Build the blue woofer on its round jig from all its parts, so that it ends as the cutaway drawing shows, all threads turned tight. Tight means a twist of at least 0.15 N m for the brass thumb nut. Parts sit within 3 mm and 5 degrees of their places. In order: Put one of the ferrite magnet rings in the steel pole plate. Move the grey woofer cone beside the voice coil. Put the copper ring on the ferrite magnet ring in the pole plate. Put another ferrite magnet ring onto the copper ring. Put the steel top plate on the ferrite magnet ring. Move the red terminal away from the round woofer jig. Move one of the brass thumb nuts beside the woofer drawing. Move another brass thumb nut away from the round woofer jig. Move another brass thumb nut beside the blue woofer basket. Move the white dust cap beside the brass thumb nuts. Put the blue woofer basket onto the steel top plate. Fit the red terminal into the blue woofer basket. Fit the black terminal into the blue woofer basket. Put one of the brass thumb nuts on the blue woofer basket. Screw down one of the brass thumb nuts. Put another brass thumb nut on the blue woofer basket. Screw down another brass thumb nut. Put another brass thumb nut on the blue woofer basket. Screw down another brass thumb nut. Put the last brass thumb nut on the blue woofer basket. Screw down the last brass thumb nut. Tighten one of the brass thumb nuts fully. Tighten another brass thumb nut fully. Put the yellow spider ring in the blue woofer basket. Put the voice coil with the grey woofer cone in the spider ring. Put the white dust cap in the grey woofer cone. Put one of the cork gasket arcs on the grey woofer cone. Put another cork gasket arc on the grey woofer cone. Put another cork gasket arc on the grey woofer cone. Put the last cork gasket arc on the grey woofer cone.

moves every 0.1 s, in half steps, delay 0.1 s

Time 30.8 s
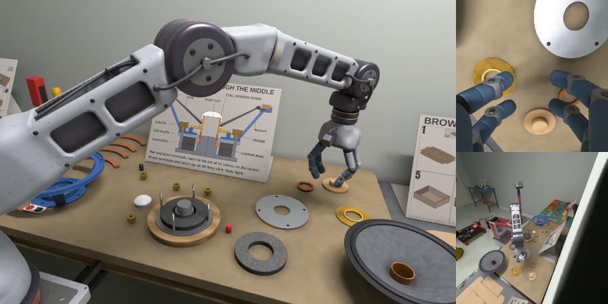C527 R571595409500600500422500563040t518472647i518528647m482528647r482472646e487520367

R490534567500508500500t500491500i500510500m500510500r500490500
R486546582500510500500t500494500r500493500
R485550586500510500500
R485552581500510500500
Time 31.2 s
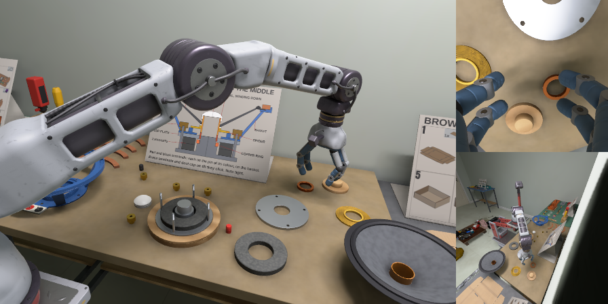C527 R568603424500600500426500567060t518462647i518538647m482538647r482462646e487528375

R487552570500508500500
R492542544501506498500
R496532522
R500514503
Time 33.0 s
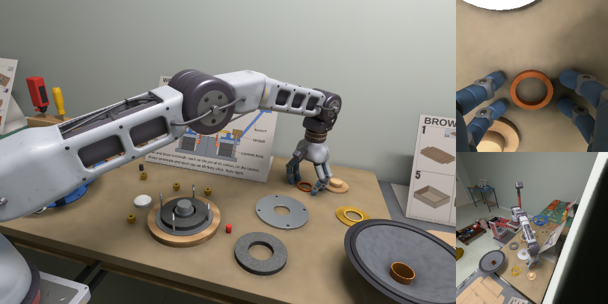C527 R566619436500600500430500571058t518463647i518537647m482537647r482462646e488542384

Rt500505500i500495500m500495500r500505500
Rt500505500i500495500m500495500r500505500
Rt500505500i500495500m500494500r500505500
Rt500506500i500494500m500494500r500505500
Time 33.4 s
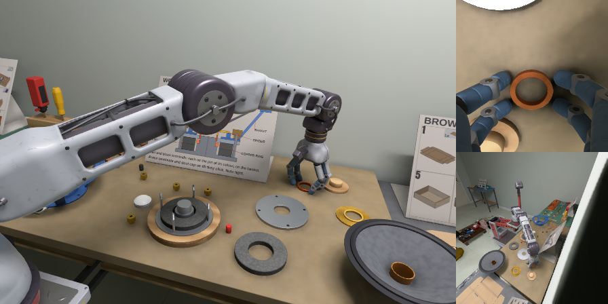C527 R566619436500600500430500571045t518470647i518531647m482532647r482468646e488542384

Rt500506500i500494500m500494500r500505500
Rt500506500i500494500m500494500r500505500
Rt500501499i500499499m500494499r500505500
Rt500500499i500500499m500499499r500505500
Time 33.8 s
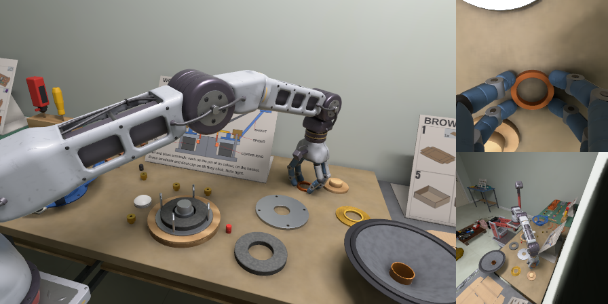C527 R566619436500600500430500571036t518475647i518527647m482526647r482474647e488542384

Rt500508498i500490497m500490497r500508498
Rt500521493i500471490m500472489r500526490
Rt500528489i500462483m500462482r500535483
Rt500522491i500468486m500469486r500529487
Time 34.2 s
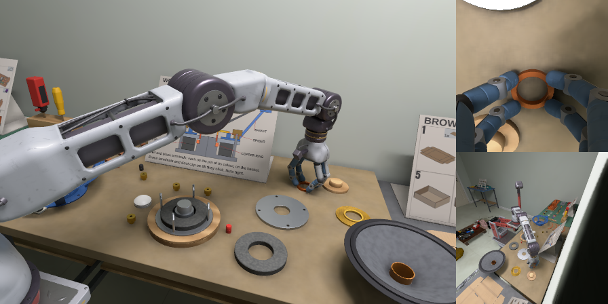C527 R566618436500600500430500571026t519481645i518523646m482521646r482478646e488542384

Rt499521491i500467485m500468485r500531486
Rt499521490i500466484m500467484r500532484
Rt499522490i500465483m500466483r500533484
Rt499523489i500464482m500465482r500534483
Rt499524489i500463481m500464481r500535482
Rt499524488i500462480m500463480r500536481
R500500500t499525487i500461479m500462479r500537480
R500490500t499526487i500460478m500461478r500538479
R500478500r500539479
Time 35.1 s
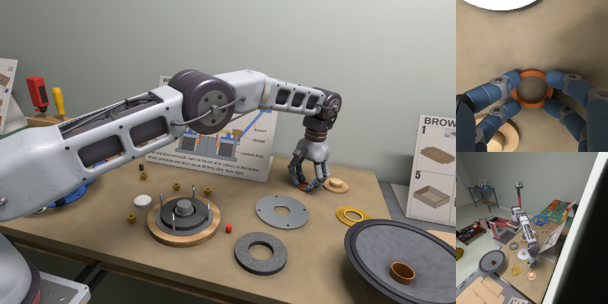C527 R566618436500600500430500571025t520481645i518522646m482521646r482478646e488542384

R500468500t499521490i500466483m500467483r500533484
R500474500m500467484
R500486500t498524488i500462480m500463480r500537480
Rt498527486i500458476m500459476r500541476
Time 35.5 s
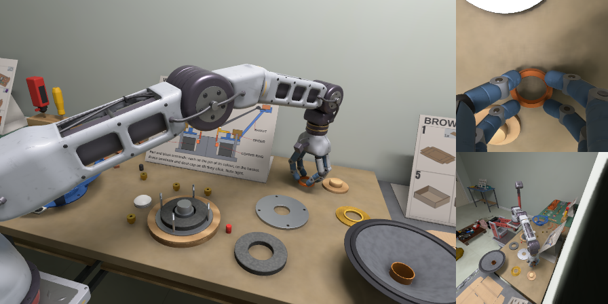C527 R566613436500600500430500571024t520481645i518522646m482521646r482478646e488541383

Rt498530483i500455472m500456472r500544472
Rr500545472
R494498498
R483494492
R463482482
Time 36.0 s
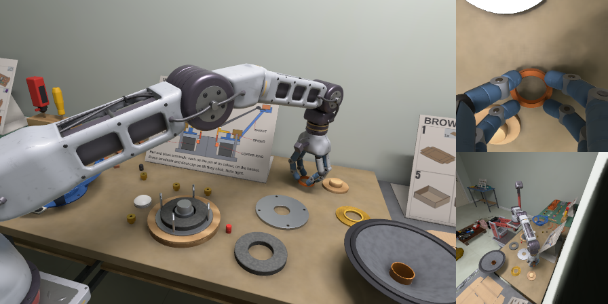C527 R565613436500600500430500571024t520482645i518522646m482520646r482478646e487540383

R440474470500502500500
R417464458
R402464451499502502500
R392462447499502502500
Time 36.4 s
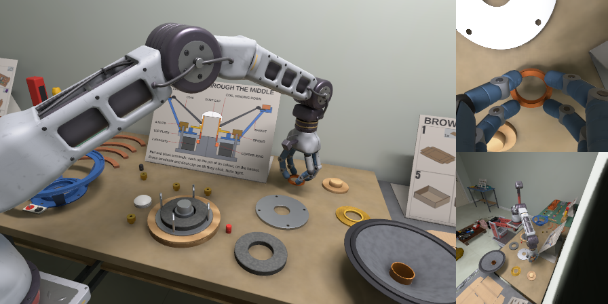C527 R554609430500600500430500572023t520482644i518522646m482520646r482478646e479518379

R388468446499502502500
R386468445499502502500
R386474445499504502500
R388478443t500513495i500466478m500476486r500534478
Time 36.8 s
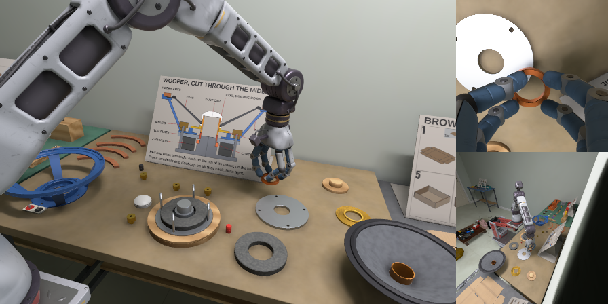C527 R531601419501600500431500573000t519500636i518508641m482500637r482491641e463495370

R386482445499502502500m500476486
R385486444499502502500t500483510i500509505m500515509r500491505
R385488444499504502500t500487508i500506503m500511508r500494504
R388492443t500492506i500502503m500508507r500498503
